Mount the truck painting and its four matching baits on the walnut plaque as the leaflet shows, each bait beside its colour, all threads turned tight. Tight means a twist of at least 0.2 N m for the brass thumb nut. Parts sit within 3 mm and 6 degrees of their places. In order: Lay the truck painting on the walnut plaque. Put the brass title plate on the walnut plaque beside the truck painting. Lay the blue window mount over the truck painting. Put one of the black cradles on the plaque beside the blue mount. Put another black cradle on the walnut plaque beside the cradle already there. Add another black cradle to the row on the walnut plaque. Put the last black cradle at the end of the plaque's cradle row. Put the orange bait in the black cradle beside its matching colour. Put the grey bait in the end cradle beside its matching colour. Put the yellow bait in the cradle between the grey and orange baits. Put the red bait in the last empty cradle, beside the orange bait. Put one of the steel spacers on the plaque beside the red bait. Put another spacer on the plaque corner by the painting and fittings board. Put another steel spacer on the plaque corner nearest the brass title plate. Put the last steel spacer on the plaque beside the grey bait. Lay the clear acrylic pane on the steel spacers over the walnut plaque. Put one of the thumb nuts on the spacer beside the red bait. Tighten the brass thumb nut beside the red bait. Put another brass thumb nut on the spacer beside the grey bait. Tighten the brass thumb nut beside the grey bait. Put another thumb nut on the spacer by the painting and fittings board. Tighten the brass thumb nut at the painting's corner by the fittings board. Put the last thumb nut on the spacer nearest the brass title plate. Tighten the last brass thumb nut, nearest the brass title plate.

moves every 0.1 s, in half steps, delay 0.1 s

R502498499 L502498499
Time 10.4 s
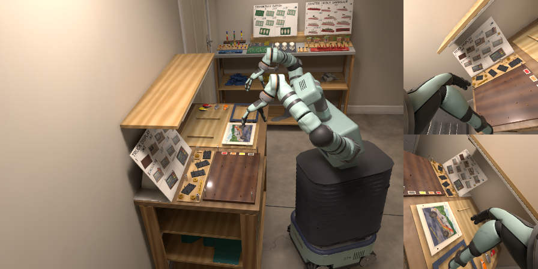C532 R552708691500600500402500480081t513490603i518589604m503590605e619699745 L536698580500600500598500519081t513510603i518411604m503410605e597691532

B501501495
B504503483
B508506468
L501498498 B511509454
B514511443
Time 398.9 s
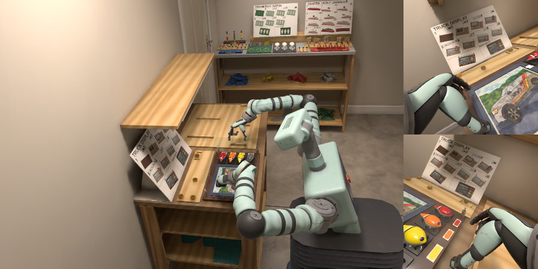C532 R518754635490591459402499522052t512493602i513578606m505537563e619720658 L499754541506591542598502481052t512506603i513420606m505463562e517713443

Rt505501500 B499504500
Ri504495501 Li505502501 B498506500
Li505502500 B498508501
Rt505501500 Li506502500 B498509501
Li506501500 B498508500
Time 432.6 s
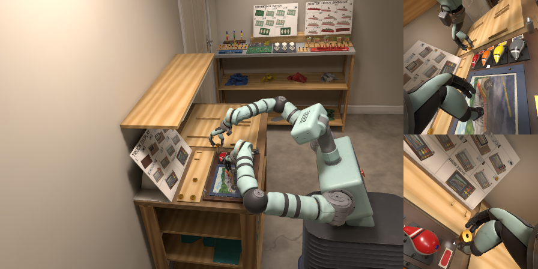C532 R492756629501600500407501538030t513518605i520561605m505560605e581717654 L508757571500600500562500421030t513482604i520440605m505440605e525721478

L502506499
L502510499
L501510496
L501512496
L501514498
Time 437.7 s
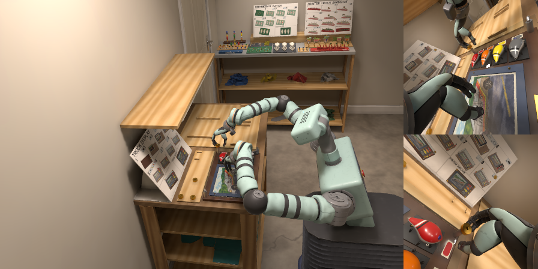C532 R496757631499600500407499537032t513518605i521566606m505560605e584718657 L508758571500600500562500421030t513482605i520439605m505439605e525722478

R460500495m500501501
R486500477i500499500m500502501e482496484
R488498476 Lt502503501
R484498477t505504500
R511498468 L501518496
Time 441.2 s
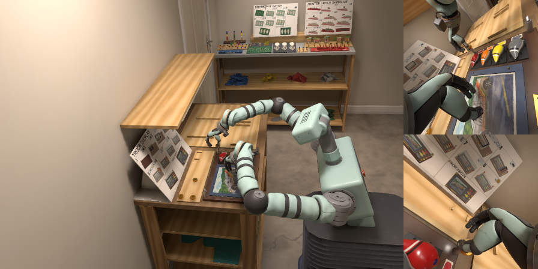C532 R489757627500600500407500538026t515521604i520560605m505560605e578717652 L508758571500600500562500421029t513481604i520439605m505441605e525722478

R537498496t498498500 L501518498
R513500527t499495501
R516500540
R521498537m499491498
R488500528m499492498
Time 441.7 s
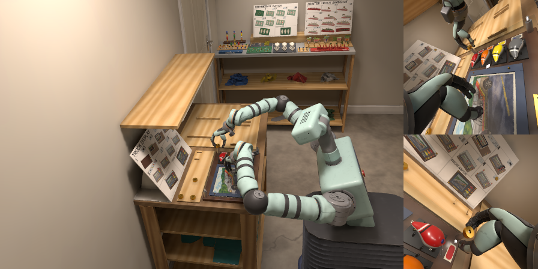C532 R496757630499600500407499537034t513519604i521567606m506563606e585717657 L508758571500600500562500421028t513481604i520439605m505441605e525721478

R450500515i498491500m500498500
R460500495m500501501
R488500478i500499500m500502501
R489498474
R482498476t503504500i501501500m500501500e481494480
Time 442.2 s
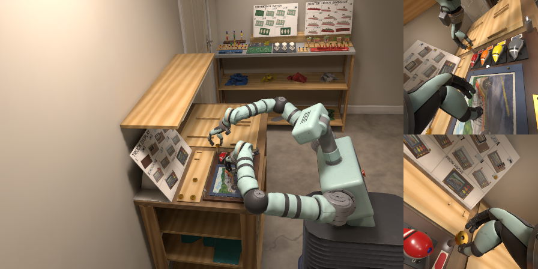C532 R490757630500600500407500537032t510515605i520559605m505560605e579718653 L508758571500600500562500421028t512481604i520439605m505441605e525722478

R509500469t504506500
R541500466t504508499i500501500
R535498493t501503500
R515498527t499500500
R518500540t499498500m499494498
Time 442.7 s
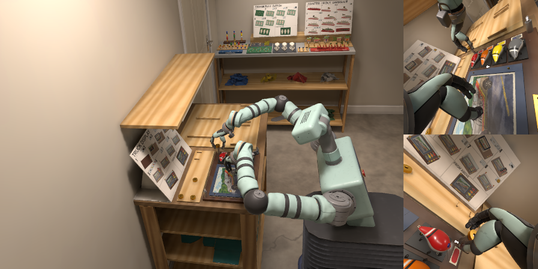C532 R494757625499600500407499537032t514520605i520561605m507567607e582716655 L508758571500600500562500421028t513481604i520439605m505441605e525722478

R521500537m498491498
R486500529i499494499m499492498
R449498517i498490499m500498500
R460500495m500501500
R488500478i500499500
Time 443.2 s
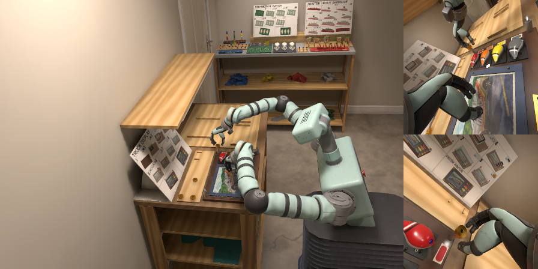C532 R491757633500600500407500537031t512516605i520560605m505559605e580718654 L508758571500600500562500421027t512481604i520440605m505442605e525722478

R489498474i500501500
R482498476t504504500
R509500469
R541500466t504508499
R535498495t501503499
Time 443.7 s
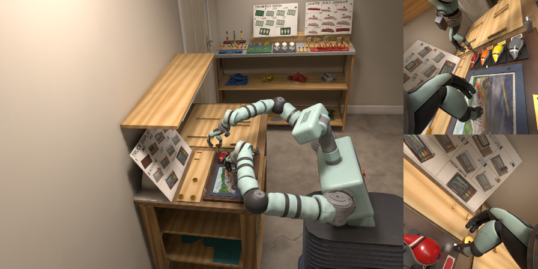C532 R491757625500600500407500538030t513517605i520560605m505560605e580716653 L508758571500600500562500421027t513481604i520440605m505442605e525722478

R515498527t499500500m500499500
R518500540m499494499
R521500537m499492499
R486500529m500492499
R449500517i498490499m500497500e461506476
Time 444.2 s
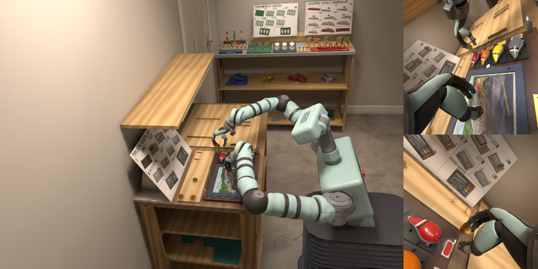C532 R496757631499600500407499537032t513518604i521566606m505561605e584718656 L508758571500600500562500421027t513481604i520440605m505442605e525722478

R460500495i499496500m500501500e465498476
R488498478i500499500
R488500476t503503500i500501500
R482500476t504504500
R509500469t505506500
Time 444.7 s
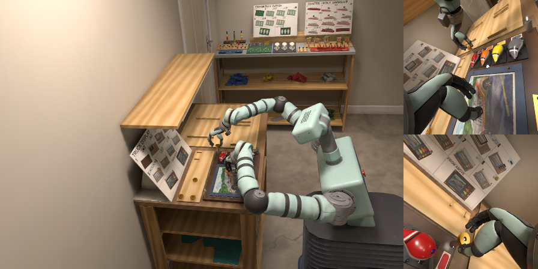C532 R489757629500600500407500537035t509513605i520560605m505561605e578717652 L508758571500600500562500421027t512480604i520440605m505442605e525722478

R541500466t505507499
R535498495t501502499
R515498527t499500500
R518500540m499494499
R521500537t499499500m499491498
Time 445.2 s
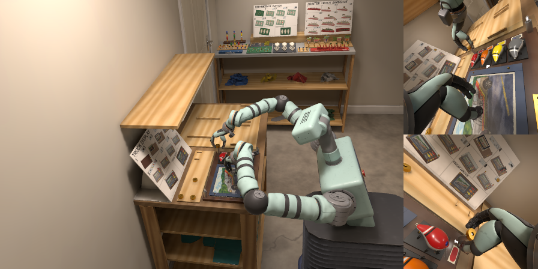C532 R495757627499600500407499537033t513519604i520563605m506567606e584716656 L508758571500600500562500421027t513480604i520440605m505442604e525721478

R486500529i499494500m499491498
R449500517i498490500m500498500 L500516500
R460500495
R488500478i500499500m500502501
R488500476
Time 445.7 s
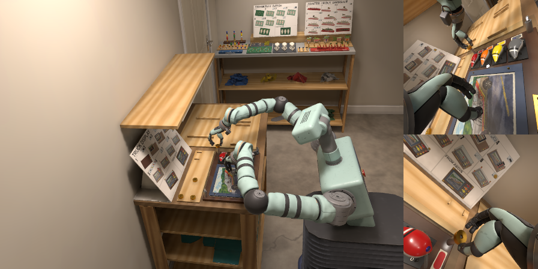C532 R490757631500600500407500538031t510515604i519559606m505559605e580717654 L508758571500600500562500421027t512481604i520440605m505442605e525721478

R483498479t504504500i501501500m500501500
R511498470i500501500 L498518499
R539500465t504508500
R535500495t501503500
R515500527t499500500
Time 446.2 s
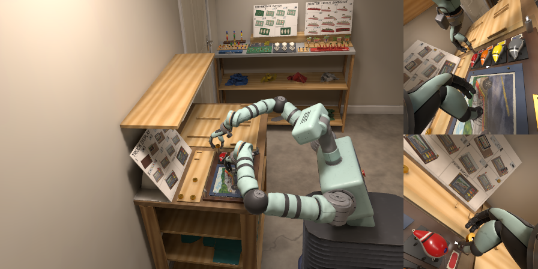C532 R494757624499600500407499537031t514519604i520560606m506565606e581716654 L508758571500600500562500421027t512481604i520440605m505442605e525722478

R516502540m499493499
R521500537m499491498
R487500530m499491498e495500496
R449500517i498490499m500497499
R459500497m500501500 L499516498
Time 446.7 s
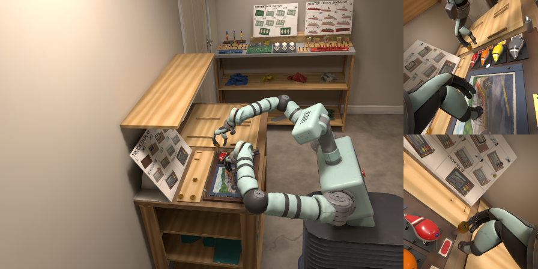C532 R493757632500600500407500537029t513519604i520562606m505558605e582717655 L508758571500600500562500421027t512481604i520440604m505442605e525722478

R487500480i500499499
R488500476t503502500i500501500 L498518499
R481500480t504503500
R501500490t506506500
R525500501
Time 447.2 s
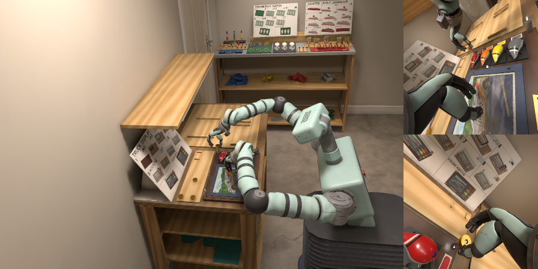C532 R489757628500600500407500537035t510513605i520560605m505560605e579717653 L508758571500600500562500421027t512481604i520440605m505442605e525722478

R524500505t504507499
R510498503t500501500
Rt498499500
hold
hold
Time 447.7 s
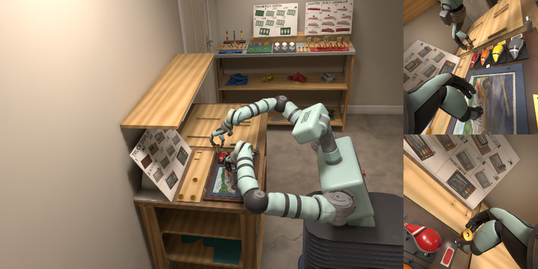C532 R493757629500600500407500538029t513519604i520561605m505560605e581717654 L508758571500600500562500421027t513481604i520440604m505442604e525722478

hold
R498500499
R496502501
hold
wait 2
R507500477
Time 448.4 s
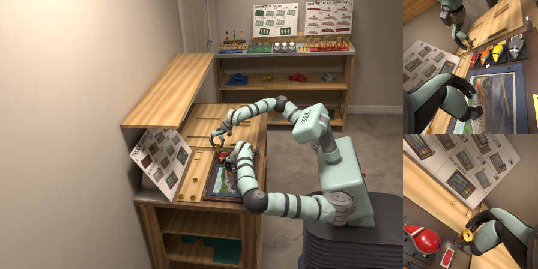C532 R492758629500600500407500538029t513519604i520561605m505560605e581717654 L508758571500600500562500421027t513481604i520440605m505442604e525722478

R511500462
R507500490
R506500524
R514500537m500494499
R519500536m499493499 L500518500
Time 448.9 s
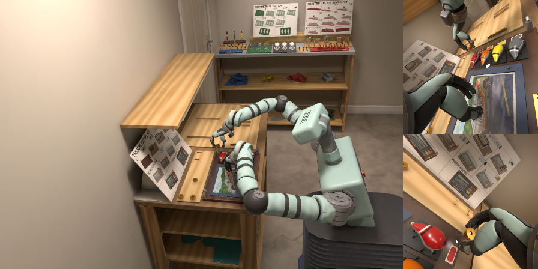C532 R495758629499600500407500537033t513518604i521564606m506564606e583717656 L508758571500600500562500421027t513481604i520440604m505442604e525721478

R486500529501500498500
R450498515i499494499m500499500
R460500493i500498500m500501500
R488500478m500502500
R488500476t504505500
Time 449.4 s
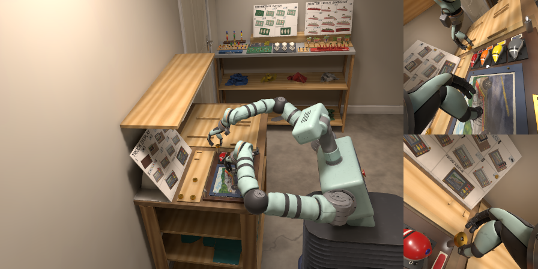C532 R490758631501600500407501537034t508513604i520560605m505560605e579718653 L508758571500600500562500421027t512481604i520441604m505442604e525722478

R482498476t507506500
R509498467t510509500
R538498461t512513500e521484508 L499520498
R533498493t504506500 L499520498
R515498527t499500500
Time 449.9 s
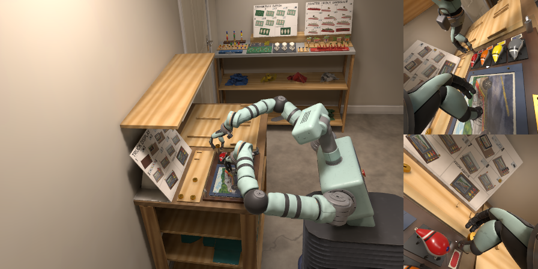C532 R493758625500600500407500537029t515521604i520560606m506564606e581716654 L508758571500600500562500421027t512480604i520440605m505441605e525722478

R516500540t498497500 L498518499
R519500536m499494499
R486500527t499498500
R450500515i498494499m500499500
R460500495
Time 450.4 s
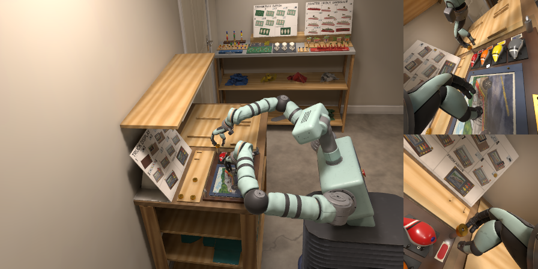C532 R491758633501600500407501537031t512516605i520561606m505560605e581718654 L508758571500600500562500421027t512480604i520440604m505442604e525722478

R488498478
R488500476t504507500i500501500m500501500
R483500481t505508500
R501500490t508511499
R523498498499494502500t511514499
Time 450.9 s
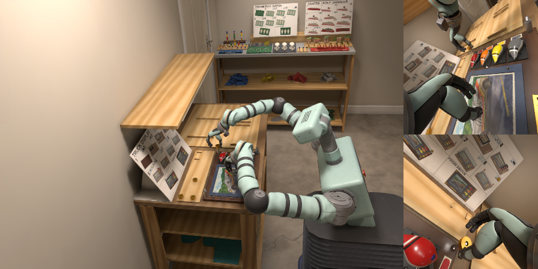C532 R489758629500600500407500537037t508511605i519561605m505561605e578717652 L508758571500600500562500421027t512480604i520440604m505442605e525722478

R522498502500462500500t509514499 L498520499
R510500503500428500500
R501500502500412500500
R499500502500416500500 L498518499
R498498501498448501500t498501499
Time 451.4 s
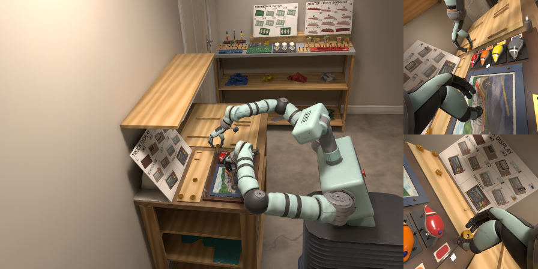C532 R492758629500600501403500477025t518523604i519561605m505561605e583723658 L508758571500600500562500421027t512480604i520440604m505442604e525722478

R498498501498482501500t497500499
R498500501500496500500t495499500
Rt495499500
Rt495499500
hold
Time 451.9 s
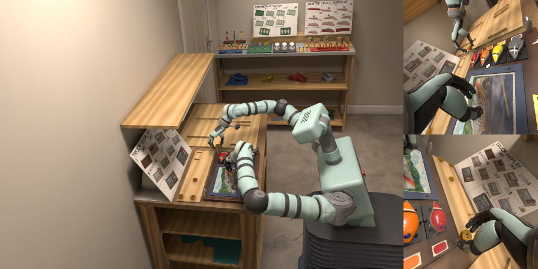C532 R492758629500600500405500469028t514520604i519561605m505561605e583724658 L508758571500600500562500421027t512481604i520441604m505442604e525722478

Rt498500500i501498500m500498500
R500498500t500499500i501496500m500496500
R502498501i500495500m500496500
R502500501i500495500m500496500
R500500500500502500500i500495500m500495500
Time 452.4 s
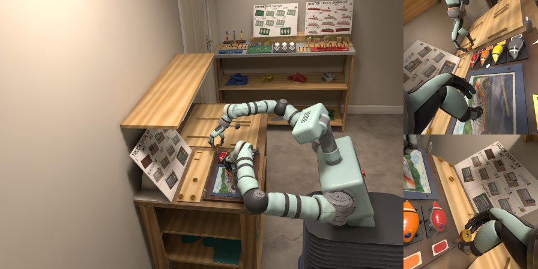C532 R492758629500600500405500469025t513519604i520556605m505557605e583724658 L508758571500600500562500421027t512481604i520441604m505442604e525722478

R500500500500514500500t500499500i500495500e499492498
R500500500500528500500i500495500m500495500
R500498500500532500500t500500501i500499500m501500500
R500500500500532500500t501507499i499497498m500497498
R500500500500532500500t501517496i498493497m500493496
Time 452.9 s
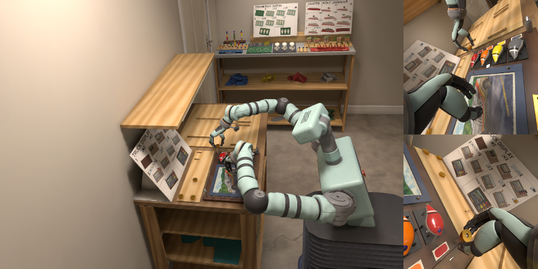C532 R492758629499600500400499491022t513519604i521553605m506554605e584721658 L508758571500600500562500421027t512481604i520441604m505442604e525721478

R500500500501532498500t502525492i498488496m499488495
R500498500501532498500t502523492i498488496m499488495
R500498500500532500500t503523492i498487496m499486495
R500498500500532500500t504516495i498491497m499489496
R499498502500534500500
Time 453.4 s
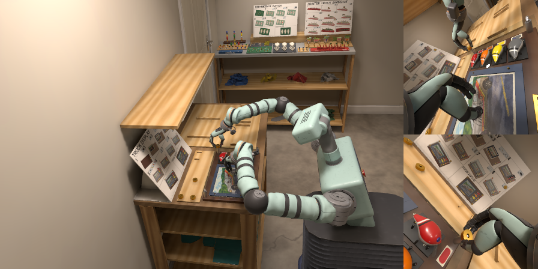C532 R492758629500600500403500522015t510524604i521550605m505553605e582719656 L508758571500600500562500421027t512481604i520441604m505442604e525721478

R500498500500534500500t506519494i497490497m500488495e486484484
R500498500500532500500t507522492i497488495m500487494
R500498500500532500500t507523491
R500498500501532498500
R500498500501532498500t508523491
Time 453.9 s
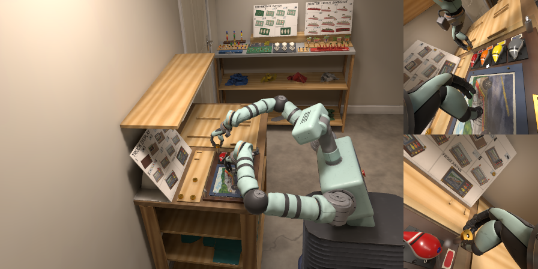C532 R492758629500600500414500551015t509524603i522550605m505553605e579715652 L508758571500600500562500421027t512481604i520441604m505442604e525721478

R498498499502534501500
R498498499502534501500
R498498499500532500500t510523491
R500498500500532500500
R500498500500530500500t512523491m499486493
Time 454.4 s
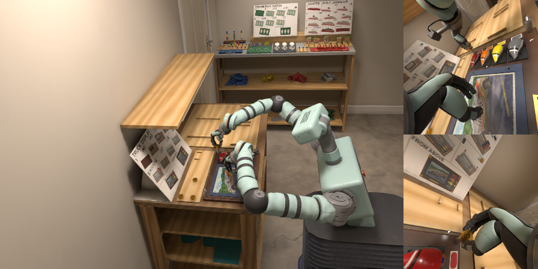C532 R492758629499600500434500575014t508524603i522549604m505553605e574712647 L508758571500600500562500421027t512481604i520441604m505442604e525721478

R500498500500510500500
R500498500501490498500t513523491i496489495
R500498500501490498500
hold
Rt513524490i497488495
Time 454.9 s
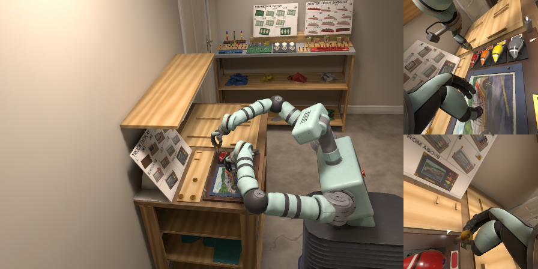C532 R492758629500600501434500575015t509524603i521550604m505553605e574712646 L508758571500600500562500421027t512481604i520441604m505442604e525721478

hold
R500498500500498500500t511518494i497491496m500489495
R502498501500488500500t503506499i498497499m500496499
R501498502500476500500t499500500i500501500m500501500
R501498502498458499500t499499500i500501500m500501500
R501500502498440499500t499498500i500501500m500502500
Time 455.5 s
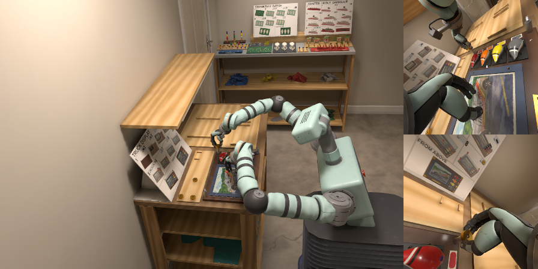C532 R492758629500600500420500560019t509522604i521552605m505554605e577714650 L508758571500600500562500421027t512480604i520441604m505442604e525721478

R502500501500432500500t500498500i500502500m500502500
R500500500500432500500t500495500i500506500m500506500e524522525
R500500500500432500500t502495500i500508500
R498498499500430500500t503498500i499506500m500505500
R498498501498430499500
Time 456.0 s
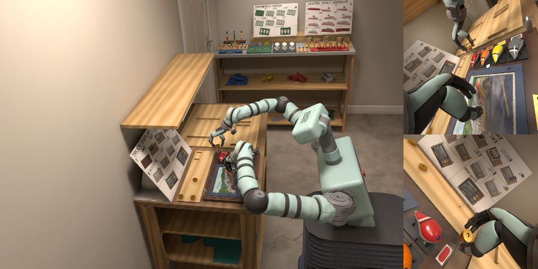C532 R492758629500600501400500499031t511517604i521560605m505561605e584720657 L508758571500600500562500421027t512481604i520441604m505442604e525722478

R499500502498436499500m501500500
R500500500498460501500t501501501
hold
hold
hold
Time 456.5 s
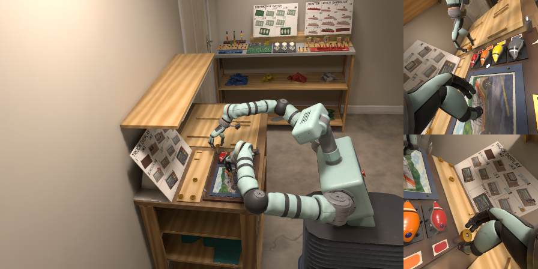C532 R492758629500600500405500469030t513518604i520561605m506561605e583724658 L508758571500600500562500421027t512481604i520441604m505442604e525722478

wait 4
Rt501500499
hold
hold
hold
R501500498502500499500t500501500i500498500m500497500
Rt500504501i500496501m500495500
Rm500495500
R500500500500502500500i500495500m500495500
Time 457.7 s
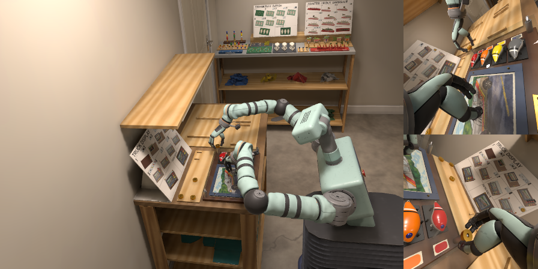C532 R492758629500600500405500469024t513521605i520559606m506556605e583724658 L508758571500600500562500421027t512481604i520441604m505442604e525722478

R500502500500514500500t500505500i500492499m500495500
R500502500500528500500t499505500m500499500
R500500500500532500500t500503500i500494500
R500502500500534500500t501506498i499498499m499495498
R500502500500534500500t503516495i498493498m499489496e495486495
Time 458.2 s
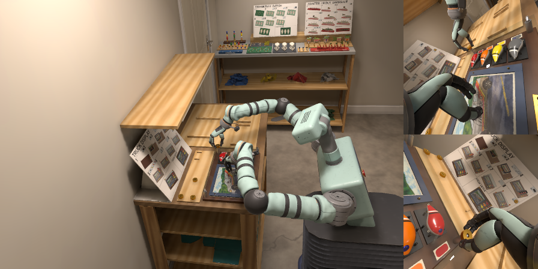C532 R492758629500600500400500492019t511523605i521553606m506556606e584722658 L508758571500600500562500421027t512480604i520441604m505442604e525722478

R500502500500532500500t505525490i497489495m499485494
R498500499500532500500t506527489i497487495m499485493
R498500499501534498500i497486495
R500500500501534498500
R500500500502534501500t510526489
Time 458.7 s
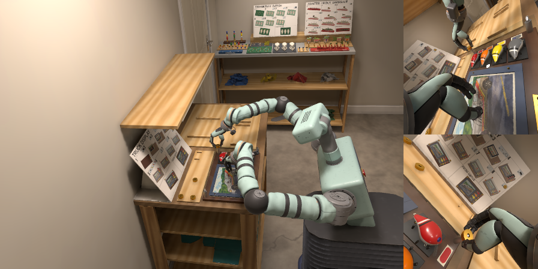C532 R492758629500600500403500523015t507525604i520552605m505554605e582718656 L508758571500600500562500421027t512480604i520440604m505442604e525721478

R500500500502534501500
R500500500500530500500
R500500500500510500500t514526489
R500500500501490498500
R500500500501490498500
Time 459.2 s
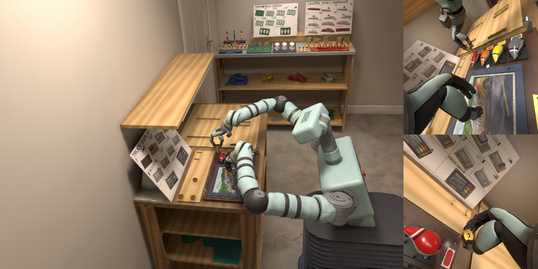C532 R492758629500600501407500537014t506526604i520551605m505554605e581717654 L508758571500600500562500421027t512480604i520441604m505442604e525721478

Rt516526489m499485494
hold
hold
R500500500498488499500t509514496i498493498m500492497
R499498502498478499500t499500500i500499500m501500500
R499490502500486500500t499499500i500501500m500501500
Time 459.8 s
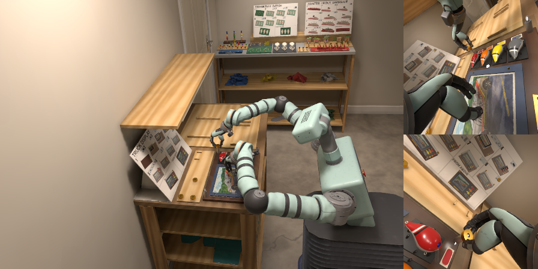C532 R492758629500600500404500529016t507525604i520552605m505554605e582718655 L508758571500600500562500421027t512481604i520441604m505442604e525721478

R500482500t499499500i500501500m500502500
R501472498t500499499i500502499m500502499e498482491
R501470498t500498500i500502500m500503500e498482491
R500480500t503492500i500508500m500508500e495494495
Rt504492501i500508500e495500496
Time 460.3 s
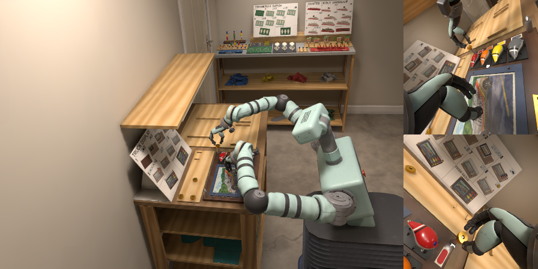C532 R492752629500600501403500525021t506522604i521555605m505558605e583715655 L508758571500600500562500421027t512480604i520440604m505442604e525722478

Rt505494501i499507500m500504500
hold
R498498499t503499500
hold
R496496493t501500500 L499514498
